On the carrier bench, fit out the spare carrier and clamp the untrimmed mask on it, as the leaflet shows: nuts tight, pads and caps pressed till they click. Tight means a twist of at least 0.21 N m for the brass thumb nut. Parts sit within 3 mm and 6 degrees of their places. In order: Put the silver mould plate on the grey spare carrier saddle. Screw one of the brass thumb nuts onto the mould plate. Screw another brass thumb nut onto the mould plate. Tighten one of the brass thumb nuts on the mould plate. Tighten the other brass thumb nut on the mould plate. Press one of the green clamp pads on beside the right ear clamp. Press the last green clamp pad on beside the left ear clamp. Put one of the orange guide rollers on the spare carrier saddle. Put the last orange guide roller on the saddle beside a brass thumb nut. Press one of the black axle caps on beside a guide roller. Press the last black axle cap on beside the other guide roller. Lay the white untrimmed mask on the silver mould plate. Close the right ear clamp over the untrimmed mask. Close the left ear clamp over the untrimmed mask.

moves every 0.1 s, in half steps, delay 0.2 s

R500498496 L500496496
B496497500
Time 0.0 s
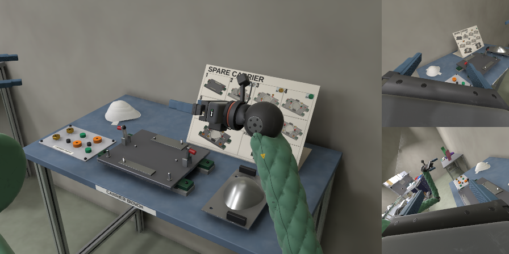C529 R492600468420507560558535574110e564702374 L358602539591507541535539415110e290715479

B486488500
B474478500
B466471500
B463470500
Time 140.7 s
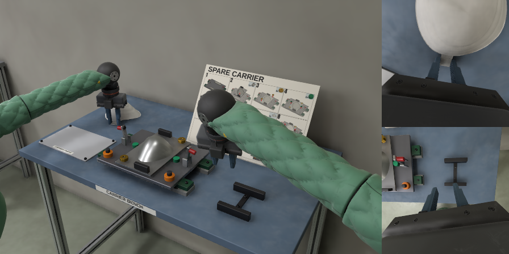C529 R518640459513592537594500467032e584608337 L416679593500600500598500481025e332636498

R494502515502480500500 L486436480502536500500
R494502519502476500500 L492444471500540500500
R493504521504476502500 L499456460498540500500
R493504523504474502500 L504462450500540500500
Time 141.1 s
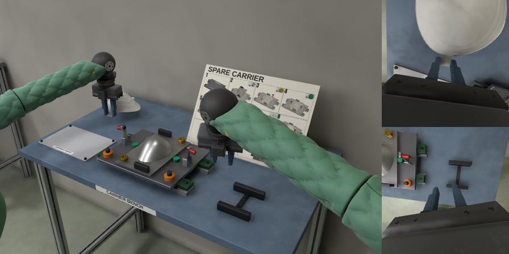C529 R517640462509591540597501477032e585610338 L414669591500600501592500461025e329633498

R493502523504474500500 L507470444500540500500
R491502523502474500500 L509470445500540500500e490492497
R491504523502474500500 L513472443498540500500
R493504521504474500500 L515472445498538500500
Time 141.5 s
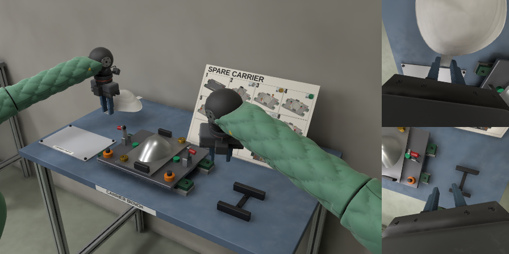C529 R515642468499591542600501498032e584614341 L415662580500600501574500433025e322630496

R493502521504474500500 L519474446500538500500
R493502521504474502500e495518522 L521472446500540500500
R491502523502474502500 L520470448500540500500
R491502521502474500500 L520472450500540500500
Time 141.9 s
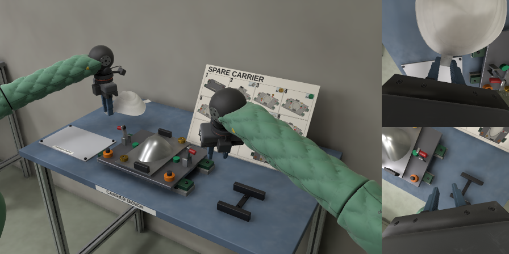C529 R514643472492590543599502515032e584617343 L418658570500600501556500417025e319629495

R491504521504474500500 L522474450500540500500
R493504521504474500500 L526474451500540500500
R494502519502476502500 L530472451498538502500
R491500521502474502500 L532470452498540502500
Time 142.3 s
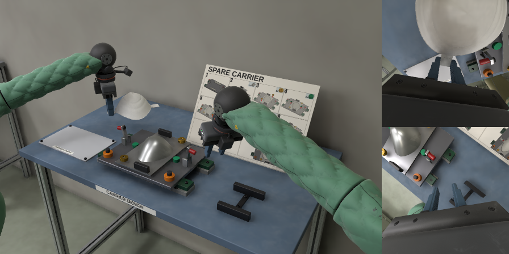C529 R512644478482589542594502535032e583621347 L423652559500600501526501403025e318628494

R491502521504474500500 L534472450500540500500
R491504521504474500500 L534472450500540498500
R494502519504474500500 L536472450500540500500
R492502519502474500500 L538472452500538500500
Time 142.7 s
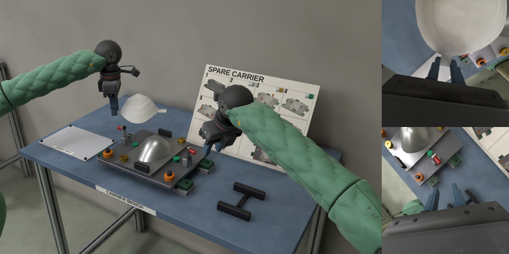C529 R510645482475588540587502550032e582623351 L429648551500600500501500400025e320626495

R493504521502474500500 L542478451500540500500e535490508
R491504521502474502500 L542482455500540500500e532478506
R494502519504474502500 L539492460500540500500e530470504
R492502519504474500500 L539500464500538500500
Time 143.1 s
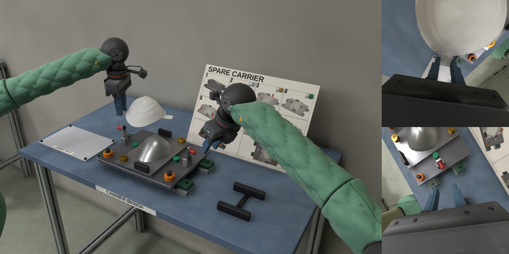C529 R509646487468588535576502565032e580627356 L437644542500600500473500404025e324624496

R494502517504476500500 L535522464500532500500
R492500519502478500500 L533544462498524500500
R494502515502480500500 L522568466498514500500
R495502511502484500500 L513578475
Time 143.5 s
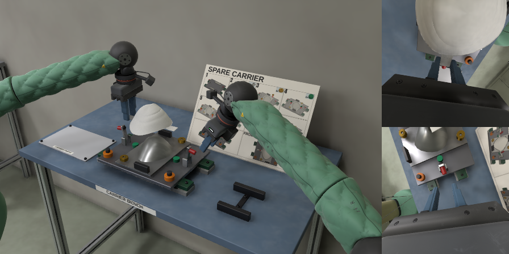C529 R507647492461587530562501579032e577631363 L445648534500600500449500414025e328622496

R497502506502490500500 L506566487
R500502502500494500500 L503542492
L501520494
hold
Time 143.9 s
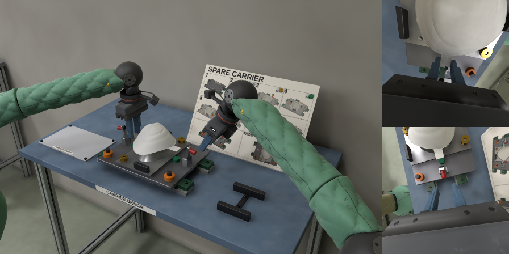C529 R506648494458587527555500584032e575632365 L447661531500600500447499415025e327627497

R500498496
hold
hold
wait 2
R500498498 L500496498
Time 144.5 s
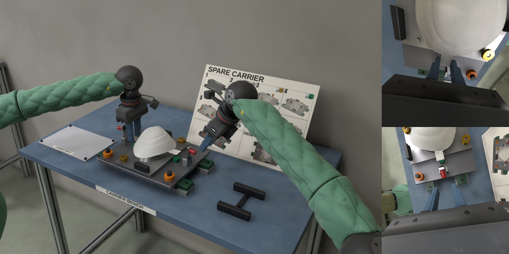C529 R506649494458587527554500584032e575632366 L447663531500600500447500415025e327628497

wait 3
L500506498
L502514498
L502518498
L500516496e512504503
L500512496
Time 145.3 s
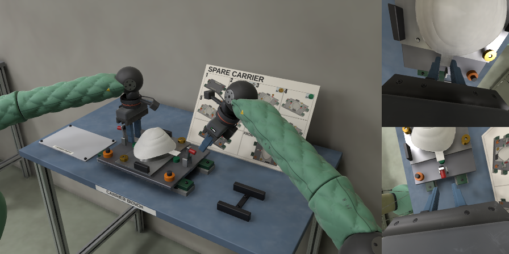C529 R506649494458587527554500584032e575632366 L447665531500600500447500415025e327630497

L500508496
hold
L500500498
hold
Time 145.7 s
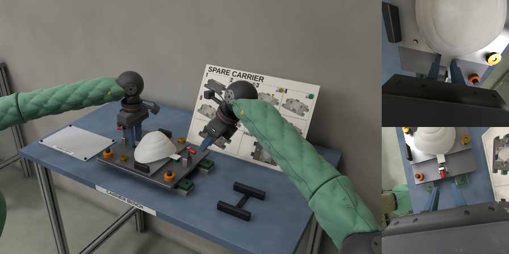C529 R506649494458587527554500584032e575632366 L447668531500600500447500415025e327629497

hold
L500496498502500500511
hold
hold
hold
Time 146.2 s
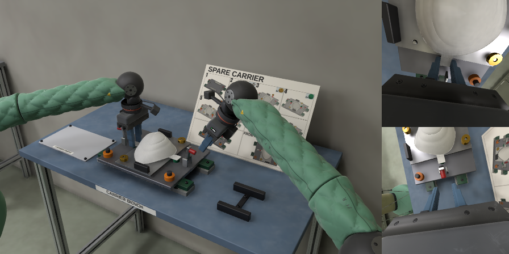C529 R506649494458587527554500584032e575632366 L447668531500600500447500415035e326630497

R498496498 L500494496
R496496500 L500480496
R494498501 L499466496
R492502503 L494452499498500498500
R487504504 L490450503497500496500
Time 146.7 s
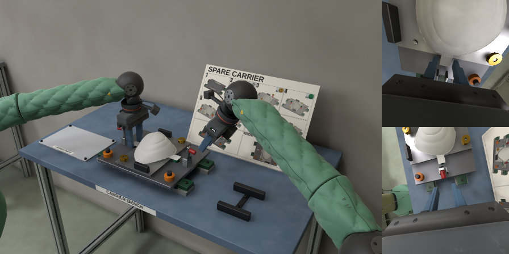C529 R506649495458587527554500584032e575632366 L447666531500600500447500415036e327629497

R483504506 L487460506493500489500
R481504508 L487478506492500485500
R481506510 L485492508490498483500
R481508510 L483496508488500482500
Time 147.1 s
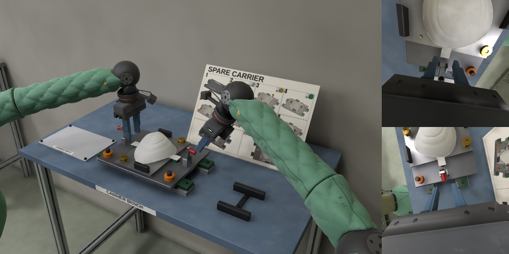C529 R503650496458587527554500584032e573633368 L445658532505600497447500415036e323628496

R485510508502500500500 L481498510488500480500
R487512506 L481498510488500480500
R490512503 L481498510488500480500
R492512501 L481498510488500480500
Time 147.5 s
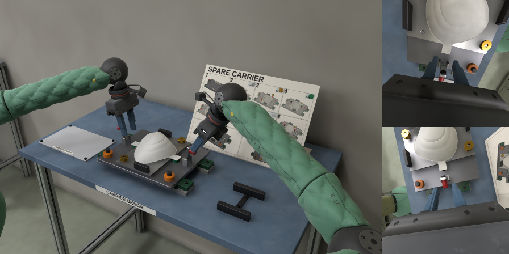C529 R500652498458587527554500584032e572634370 L442658534517598490447500415036e318631494

R496512500 L481498510488500482500
R498514500e493510511 L479498509488500482500
R500512500 L481498510488500482500e485518494
R500508498 L480496512490500483500e485510494
